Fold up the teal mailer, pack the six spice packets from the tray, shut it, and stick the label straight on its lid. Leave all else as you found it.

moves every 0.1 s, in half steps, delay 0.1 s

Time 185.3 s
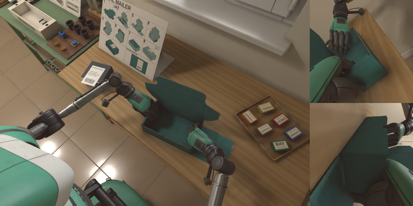C559 R526713334526567570410491542000t515540625i521553625m504553625r488554622l473554609e505691217 L469714355516598490418519555003t515446621i521428624m504428624r488429621l472427609e372687341

L502504500
L502506500t503475486m500508497l500501500
L502508500
L500510500
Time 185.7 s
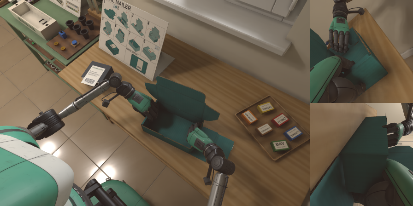C559 R526713334526567570410491542000t515540625i521553625m504553625r488554622l473554609e505691217 L469714355516598490418519555003t515446621i521428624m504428623r488429621l472427609e372687341

hold
L502510500
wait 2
Lt502481490i500516496m501506498
Lt501485493i500514497m501505499
L500514500498500498500t501488494i500512497m500504499r500503499
L500518502496500494500t501489495i500511498
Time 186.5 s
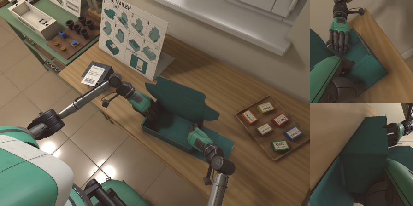C559 R526713334526567570410491542000t515540625i521553625m504553625r488554622l473554609e505691217 L469714355517598490419519555003t515447622i521428624m504428624r488429621l472427609e372687341

L500520502495500492500t501490495i500510498m500503499l500499500
L500522502495500492500t500491496
Rt504519493i499491496m501496498r500496498 L500526502493498492500t500492496i500509498r500502500l500501500
L498528502493498492500t502486493i500507499m500501500l500501500
